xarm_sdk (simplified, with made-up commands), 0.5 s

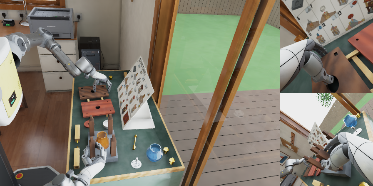R 440 -168 104, -13 99 -1, 99 13 0, 23, tips 16 32 133, 26 71 135, 7 71 135, -11 47 60. L 518 396 27, 0 0 -100, -99 -11 0, 75, tips 11 -5 134, 26 -97 136, 7 -96 135, -11 -44 71. Base. Camera 452 -827 866, 22 79 -57, 97 -21 9
right.set_servo_cartesian([440.2, -167.8, 103.7, 144.8, -89.6, 132.9])
right.set_gripper_position(190)
right.move_thumb(15.6, 31.8, 133.0)
right.move_index(25.6, 71.2, 135.3)
right.move_middle(7.2, 71.2, 135.0)
right.move_ring(-10.7, 47.0, 60.2)
left.set_servo_cartesian([518.5, 395.5, 26.7, -179.9, -0.1, -83.7])
left.set_gripper_position(616)
left.move_thumb(11.1, -4.9, 133.9)
left.move_index(25.6, -96.7, 135.6)
left.move_middle(6.7, -95.8, 135.0)
left.move_ring(-11.0, -43.7, 71.1)
base.move(0.0, 0.0, 0.0)

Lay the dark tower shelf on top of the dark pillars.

right.set_servo_cartesian([463.1, -223.4, 124.1, 147.0, -79.2, 136.7])
right.set_gripper_position(324)
right.move_thumb(13.6, 22.8, 134.0)
right.move_index(25.6, 78.2, 135.3)
right.move_middle(7.2, 78.2, 135.0)
right.move_ring(-10.7, 44.5, 69.5)
left.set_servo_cartesian([518.4, 396.2, 23.6, -179.9, 0.0, -83.7])
left.set_gripper_position(464)
left.move_thumb(12.0, -26.3, 132.9)
left.move_index(24.7, -85.7, 135.5)
left.move_middle(6.7, -84.8, 133.6)
left.move_ring(-11.0, -43.7, 68.0)
